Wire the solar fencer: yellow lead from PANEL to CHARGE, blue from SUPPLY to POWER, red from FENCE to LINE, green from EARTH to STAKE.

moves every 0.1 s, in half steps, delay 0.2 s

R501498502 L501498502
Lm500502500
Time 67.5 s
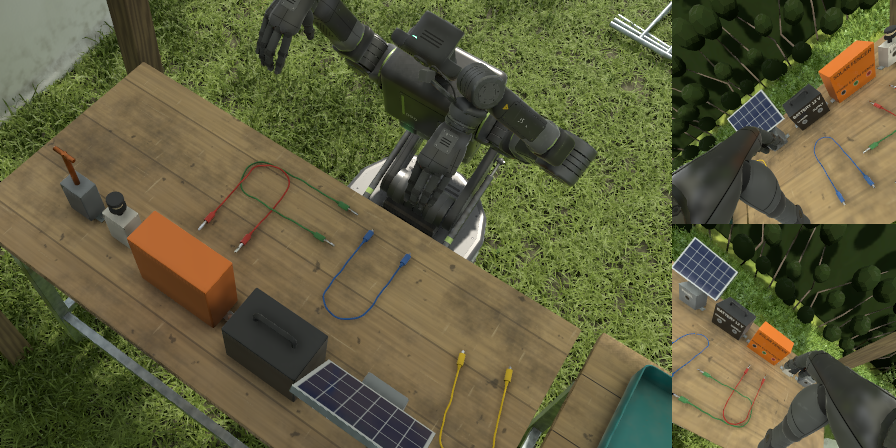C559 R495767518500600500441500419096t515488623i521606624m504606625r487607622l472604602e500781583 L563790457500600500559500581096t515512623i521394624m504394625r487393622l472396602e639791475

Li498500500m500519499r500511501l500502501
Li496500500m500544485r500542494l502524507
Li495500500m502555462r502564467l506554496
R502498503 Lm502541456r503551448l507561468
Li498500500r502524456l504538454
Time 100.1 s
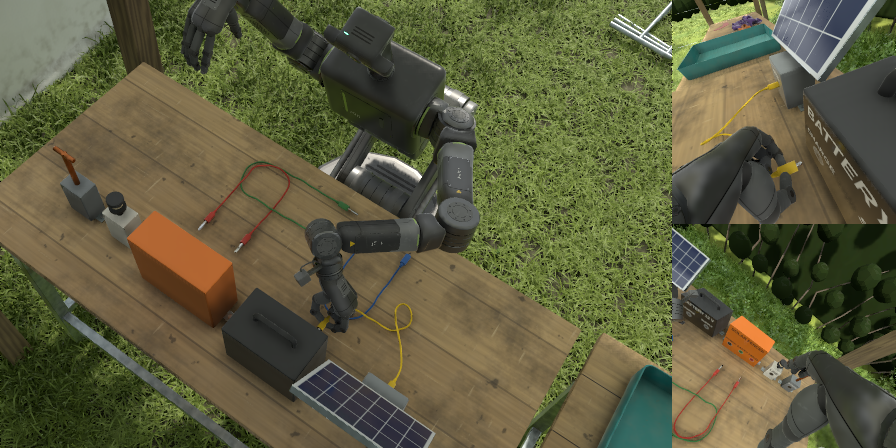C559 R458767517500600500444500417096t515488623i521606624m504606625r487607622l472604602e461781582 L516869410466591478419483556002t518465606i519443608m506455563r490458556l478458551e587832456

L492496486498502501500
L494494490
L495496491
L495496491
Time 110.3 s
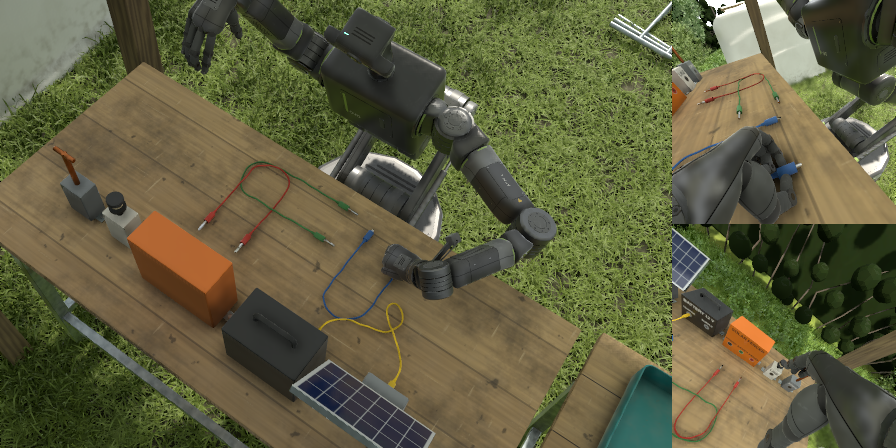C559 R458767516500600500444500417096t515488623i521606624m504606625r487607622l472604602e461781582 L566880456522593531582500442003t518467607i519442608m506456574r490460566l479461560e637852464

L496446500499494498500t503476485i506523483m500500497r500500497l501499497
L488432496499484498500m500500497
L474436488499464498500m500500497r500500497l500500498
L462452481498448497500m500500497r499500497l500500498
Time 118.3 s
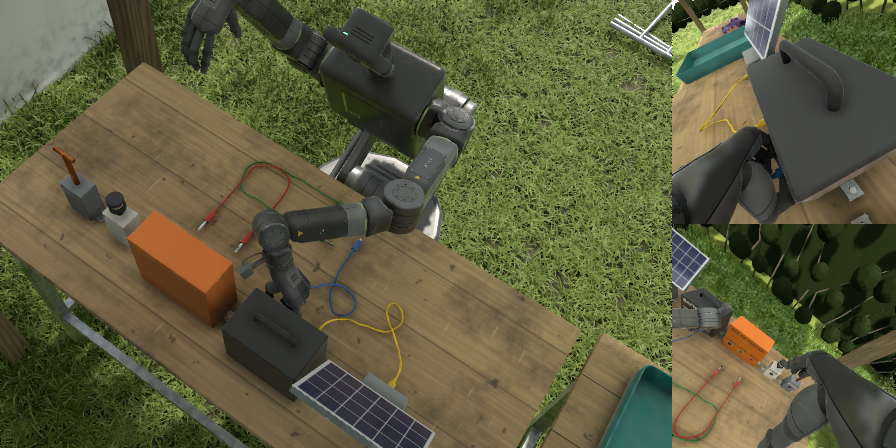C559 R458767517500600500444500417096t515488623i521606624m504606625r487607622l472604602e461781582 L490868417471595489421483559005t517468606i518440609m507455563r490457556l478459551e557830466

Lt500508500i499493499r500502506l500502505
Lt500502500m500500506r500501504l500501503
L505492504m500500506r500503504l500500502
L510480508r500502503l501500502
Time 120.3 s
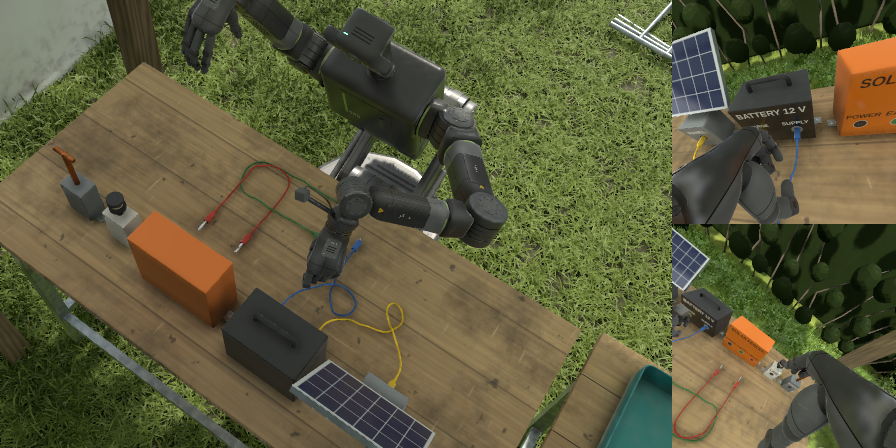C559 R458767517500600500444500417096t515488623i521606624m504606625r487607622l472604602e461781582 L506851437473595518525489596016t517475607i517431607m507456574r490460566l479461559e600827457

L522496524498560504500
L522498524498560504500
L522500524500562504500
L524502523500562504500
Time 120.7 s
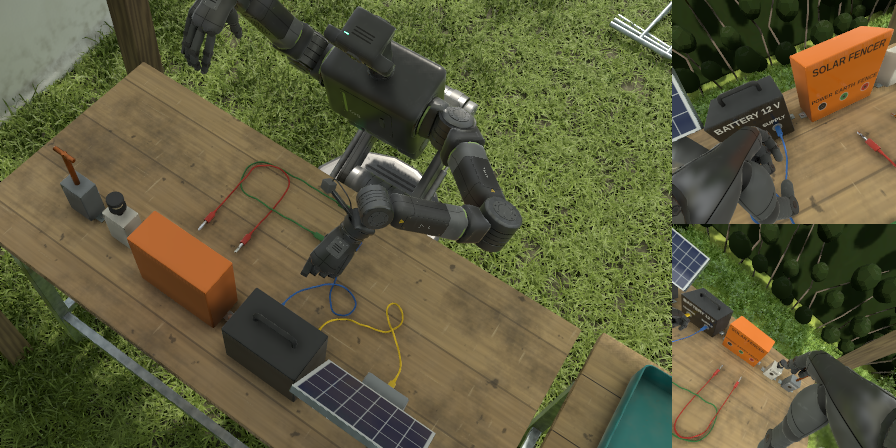C559 R458767517500600500444500417096t515488623i521606624m504606625r487607622l472604602e461781582 L511850442481594527567493574016t517475607i517431607m507456574r490460566l479461559e610832456

L524506520500562504500
L526508519500560504500
L524510520500562504500
L525510522500562504500e491516496
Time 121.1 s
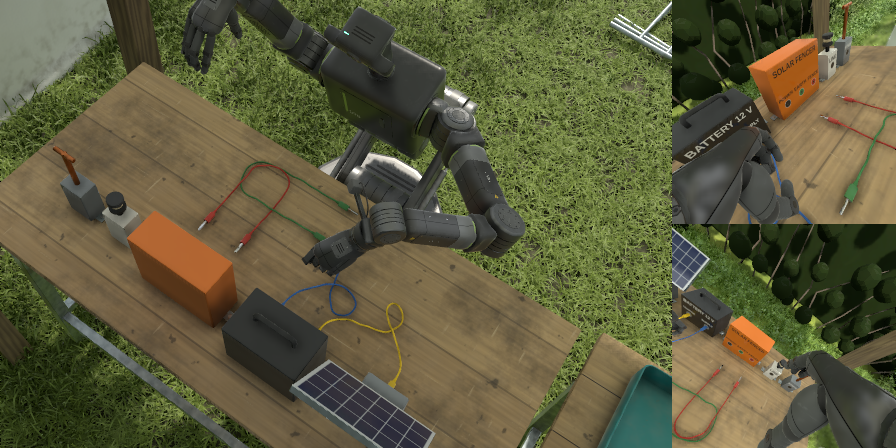C559 R458767517500600500444500417096t515488623i521606624m504606625r487607622l472604602e461781582 L517851446491594533592495539016t517475607i517431607m507456574r490460566l479461559e612838456

L526514524502562503500
L529518524502560503500
L531526528502560503500
L533532531501560502500
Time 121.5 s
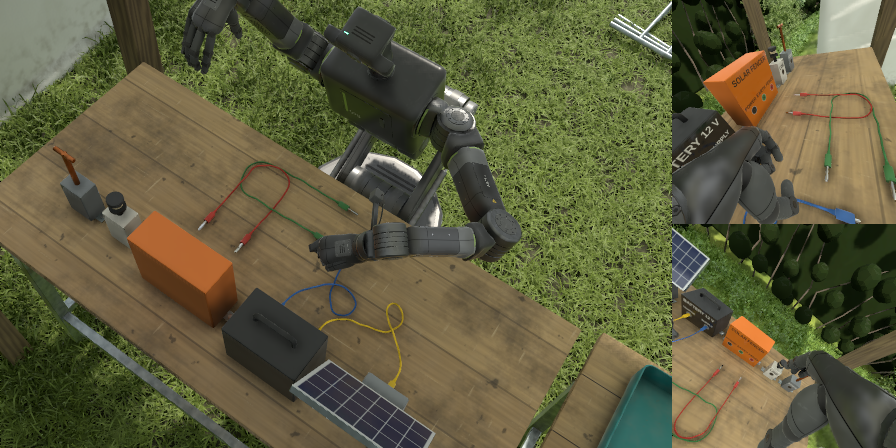C559 R458767517500600500444500417096t515488623i521606624m504606625r487607622l472604602e461781582 L522855451504593535600497497016t517475607i517431607m507456574r490460566l479461559e610842455

L533536534503556501500
L531540535503550501500
L529538532503538501500e503520501
L523530526503524501500e507514500
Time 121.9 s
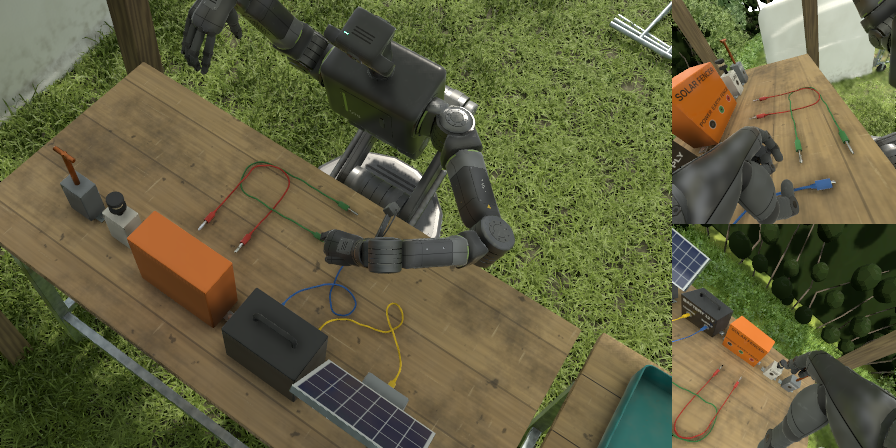C559 R458767516500600500444500417096t515488623i521606624m504606625r487607622l472604602e461781582 L529861456515593533593499462016t517475607i517431607m507456574r490460566l479461559e609846455

L515518517500514500500e504508500
L505508509500506500500
hold
hold
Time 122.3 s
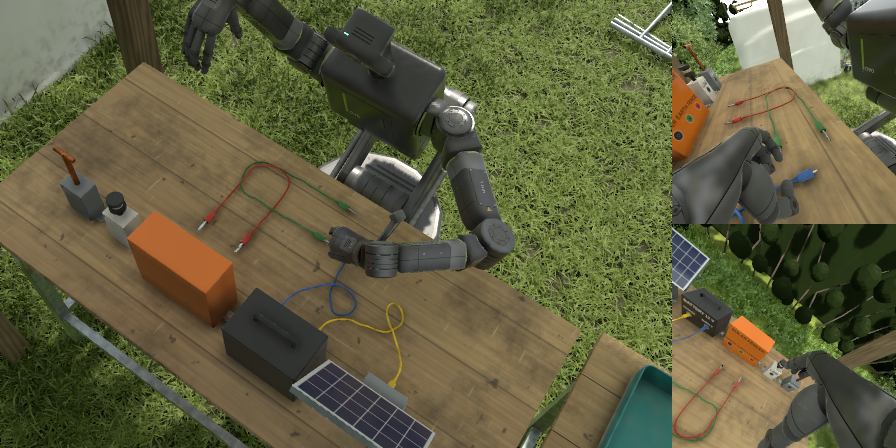C559 R458767517500600500444500417096t515488623i521606624m504606625r487607622l472604602e461781582 L533867460520593531585500448016t517475607i517431607m507456574r490460566l479461559e610850455

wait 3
L498498501
hold
L499498503
hold
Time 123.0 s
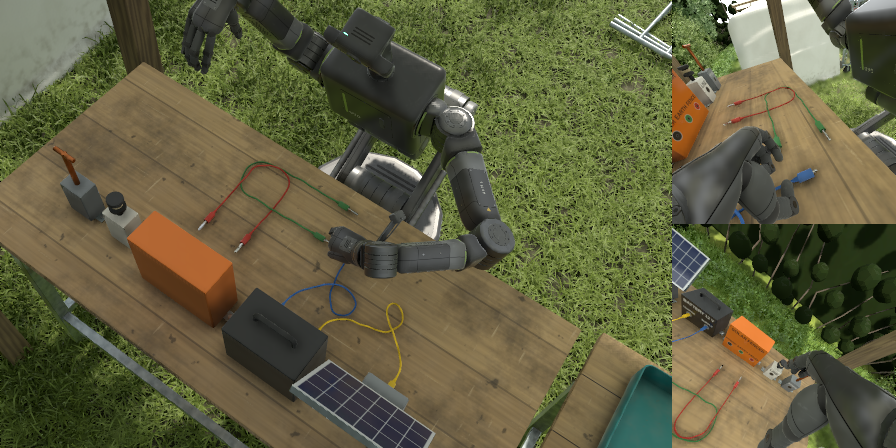C559 R458767516500600500444500417096t515488623i521606624m504606625r487607622l472604602e461781582 L532867460520593532585500448016t517475607i517431607m507456574r490460566l479461559e610850455

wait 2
L501506506
L504516510
L507528515
L511538517500502500500
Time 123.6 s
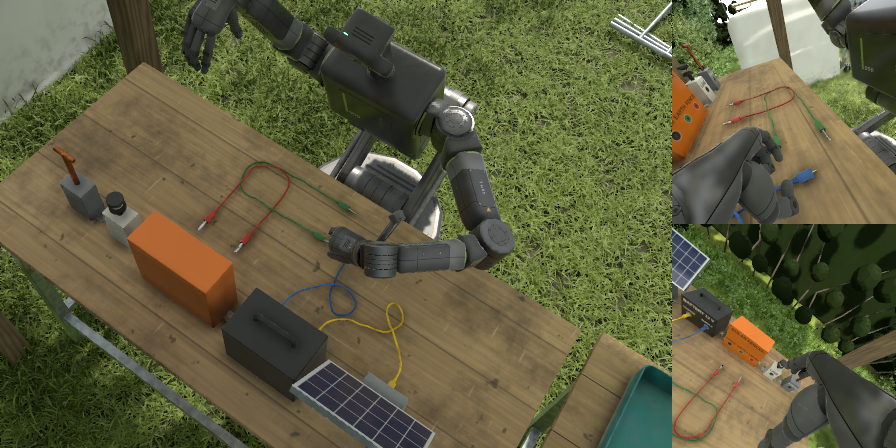C559 R458767517500600500444500417096t515488623i521606624m504606625r487607622l472604602e461781582 L533868461520593532585500448016t517475607i517431607m507456574r490460566l479461559e610850455

L513544520
L510544520
L508534514
L506524510
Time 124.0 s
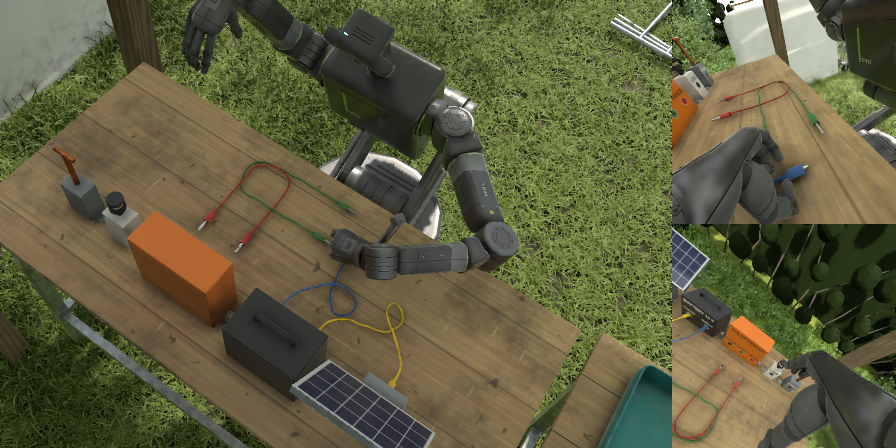C559 R458767517500600500444500417096t515488623i521606624m504606625r487607622l472604602e461781582 L535878464520593532585500447016t517475607i517431607m507456574r490460566l479461559e614855456

hold
L500502504
hold
Lt501500500
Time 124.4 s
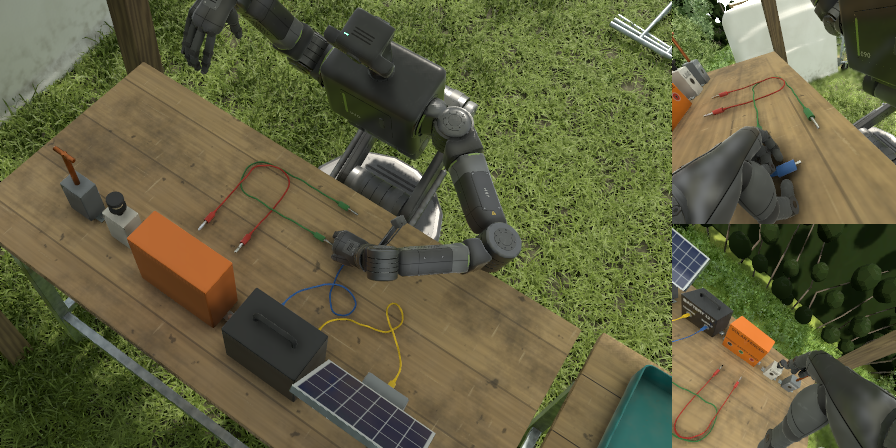C559 R458767517500600500444500417096t515488623i521606624m504606625r487607622l472604602e461781582 L536881465520593532585500447016t517474606i517431607m507456574r490460566l479461559e616856456

hold
Lt501499500
hold
L501496502t500495500i500505500
L501494502
L501492502501500502500
Li501505500
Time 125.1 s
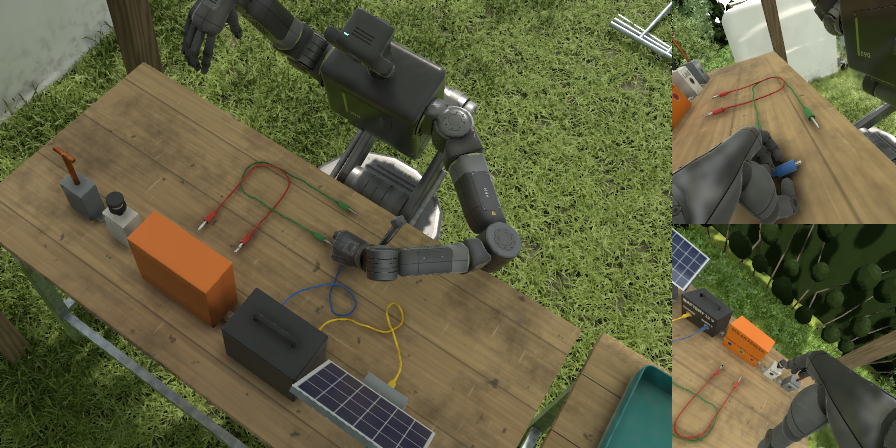C559 R458767516500600500444500417096t515488623i521606624m504606625r487607622l472604602e461781582 L535881466520593532585500447012t518472606i517434608m507456574r490460566l479461559e616857456

Lt500499500
Lt500498500i501505500
Lt500497500i500505500
Lt500497500i500505500
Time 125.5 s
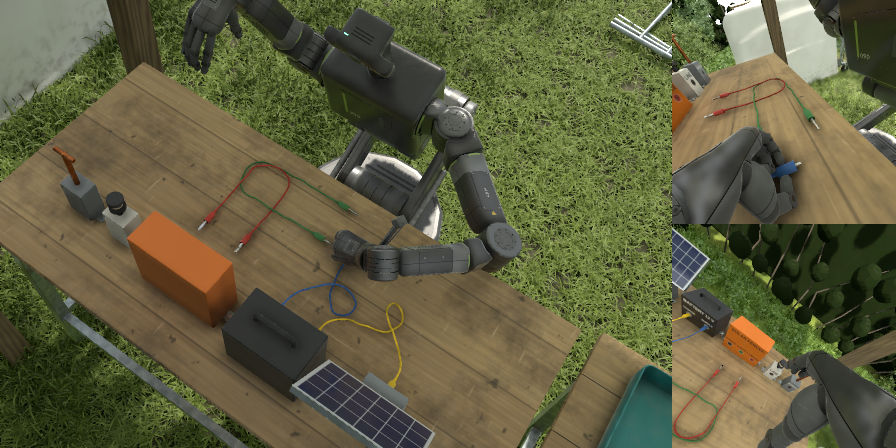C559 R458767517500600500444500417096t515488623i521606624m504606625r487607622l472604602e461781582 L536880466519593532585501447006t517469606i518439608m507456574r490460566l479461559e616856456

Lt500499500i499500500
Lt501492496i502508495m500500499r500499499l500500499
L501492502t502483490i504516489m500500497r500500497l501500497
L499480503t503477485i505522484
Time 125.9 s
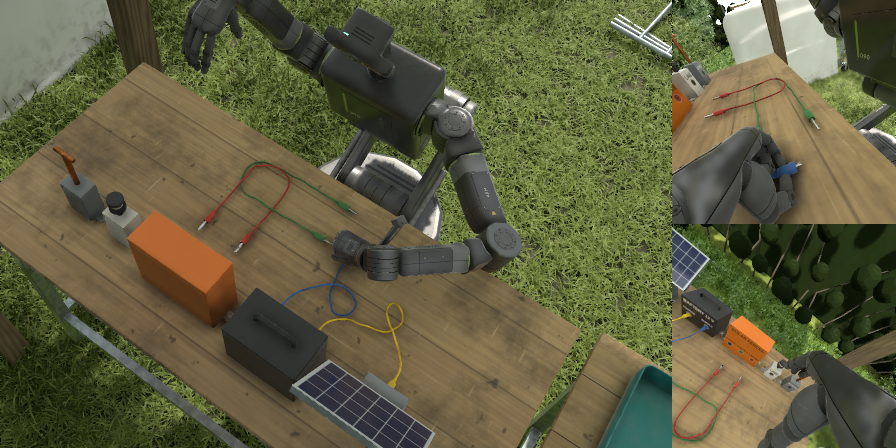C559 R458767517500600500444500417096t515488623i521606624m504606625r487607622l472604602e461781582 L535880466519593532585501447004t517467607i518442608m507456574r490460566l479461559e616856456

L497460502499498498500m500500497r500500497e493478497
L494440501499492498500m500500497r500500497l501500498e491468496
L485434498497478495500t502482489i504519487m500500497r500500497l501500498
L471442492495460491500t501486492i503515490m500500497r500500497l500500498
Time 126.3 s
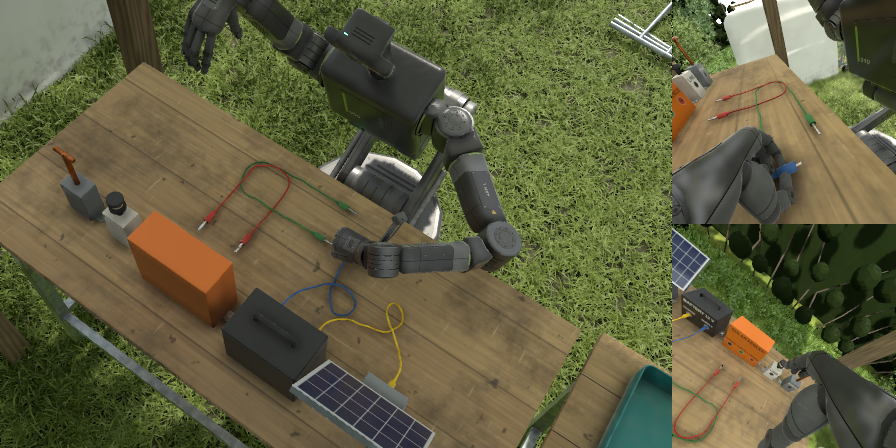C559 R458767516500600500444500417096t515488623i521606624m504606625r487607622l472604602e461781582 L535875465520593532585500448002t518466606i519442608m507456570r490460562l479461556e615855456

L459460487494448487500t500489494i502513493m500500497r500500497l500500498
L457476487496444486500m500500497l500500498
L457486487498442485500m500500497r500499497l500499498
L457490487499442487500e490474499
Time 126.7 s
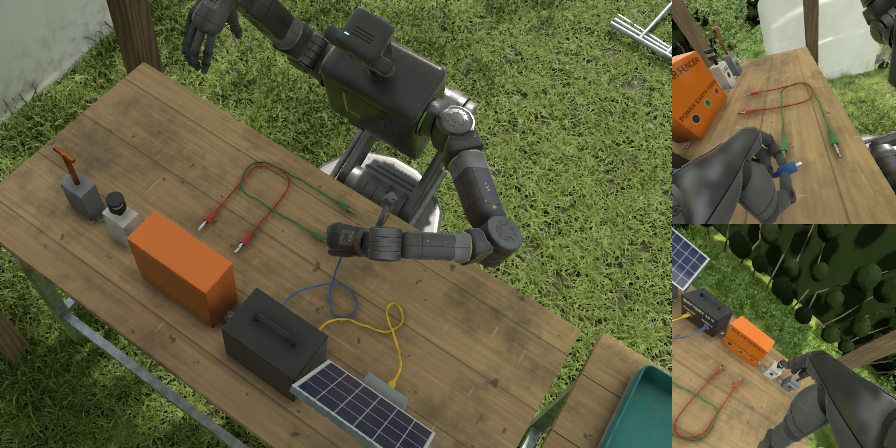C559 R458767517500600500444500417096t515488623i521606624m504606625r487607622l472604602e461781582 L529865463517592535596492474002t518466606i520442608m507456566r491460559l479461554e614848455

L458494489501442486500t501489494m500499498l500499499
L458494489501442486500t501488493i500514491r499499499l500499499
L457494487502442485500t501489494i500513492
L457492487503442486500r499498499l500499499
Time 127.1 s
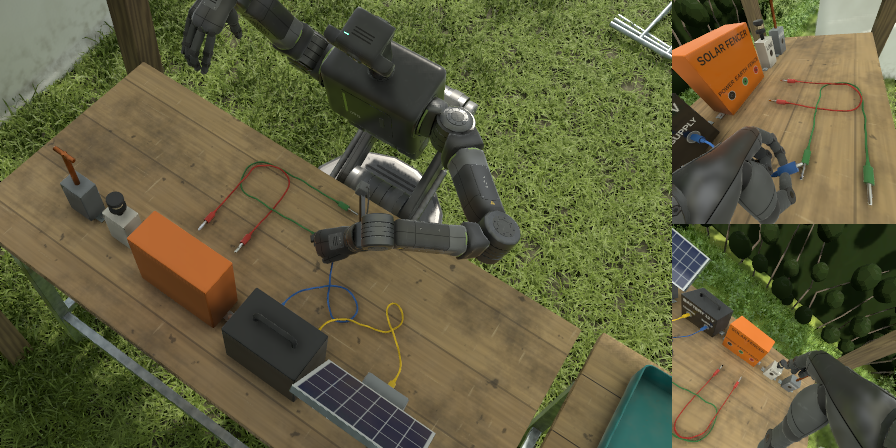C559 R458767517500600500444500417096t515488623i521606624m504606625r487607622l472604602e461781582 L519864460510591541596481519002t518466606i521442609m507455563r490459557l479459552e610842455

L458494486506442487500
L458494486507440489500e469472500
L459494487509440488500e463470501
L459492487509442488500e459474502
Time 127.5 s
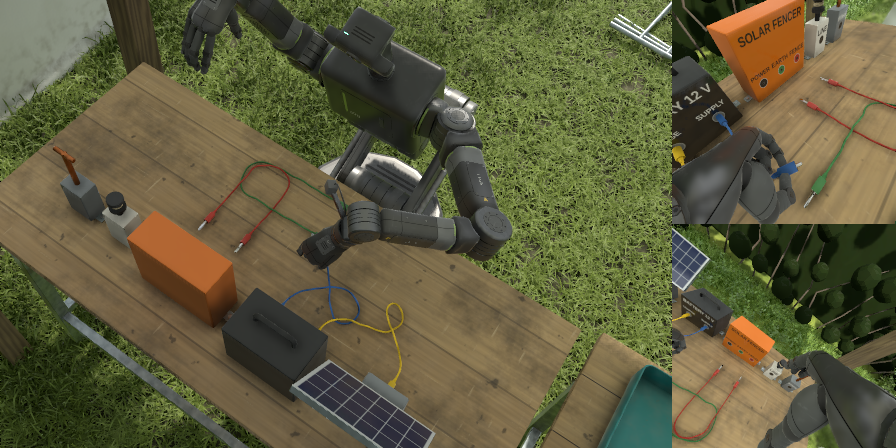C559 R458767517500600500444500417096t515488623i521606624m504606625r487607622l472604602e461781582 L509863457500588547578471555002t517466606i519443609m507455563r490458556l478458551e604837455

L459492487510442489500e457476503
L459494487511442491500e455476504
L459494487512442493500
L460496489513442494500
